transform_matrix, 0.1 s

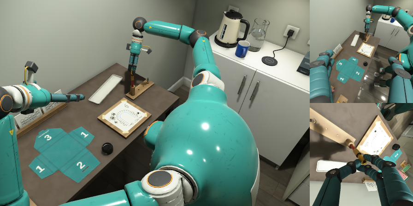R 454 -422 181, 1 43 -90, -39 84 39, 0, tips 0 -8 142, 12 12 147, -12 -6 140. L 422 134 500, 13 -80 -59, -99 -15 -3, 126, tips 0 75 145, 12 -74 147, -12 -74 147. Base. Camera -18 533 999, 23 -67 -70, -93 -37 5
right matrix: -0.922 -0.386 0.009 0.454 -0.346 0.836 0.427 -0.422 -0.172 0.391 -0.904 0.181; gripper: 0.000; thumb: 0.000 -0.008 0.142; index: 0.012 0.012 0.147; middle: -0.012 -0.006 0.140
left matrix: 0.065 -0.989 0.134 0.422 -0.584 -0.146 -0.799 0.134 0.810 -0.026 -0.586 0.500; gripper: 0.126; thumb: 0.000 0.075 0.145; index: 0.012 -0.074 0.147; middle: -0.012 -0.074 0.147
base: 0.000 0.000 0.000

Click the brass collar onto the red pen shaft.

right matrix: -0.922 -0.386 0.009 0.454 -0.346 0.836 0.426 -0.423 -0.172 0.390 -0.905 0.176; thumb: 0.000 0.020 0.125; index: 0.012 -0.026 0.122; middle: -0.012 -0.020 0.130
left matrix: 0.065 -0.989 0.133 0.422 -0.583 -0.146 -0.799 0.134 0.810 -0.026 -0.586 0.500
